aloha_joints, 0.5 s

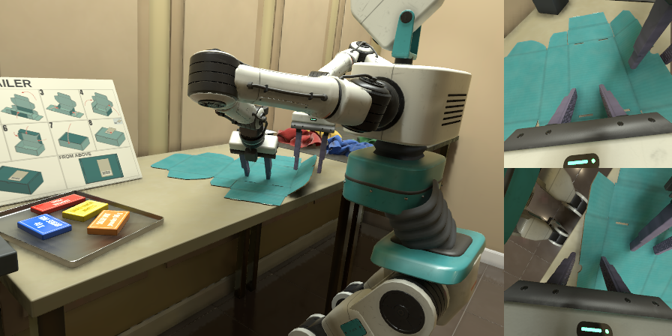R joints 114 13 -105 118 -74 71 -19, 307 -5 46, 1 0 -100, 88 47 1, 61. L joints 105 63 -121 130 -102 31 8, 414 105 20, 31 -58 -75, -88 -47 0, 55. Torso joints 251. Base. Camera -286 968 334, 62 -74 -26, -75 -66 8
[1.839, 1.098, -2.120, 2.275, -1.782, 0.540, 0.147, 0.43, 1.988, 0.224, -1.839, 2.060, -1.287, 1.240, -0.326, 0.48, 0.251, 0.000, 0.000, 0.000]

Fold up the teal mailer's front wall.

[1.819, 1.075, -2.131, 2.258, -1.816, 0.549, 0.178, 0.43, 1.984, 0.226, -1.839, 2.046, -1.283, 1.244, -0.342, 0.48, 0.250, 0.000, 0.000, 0.000]
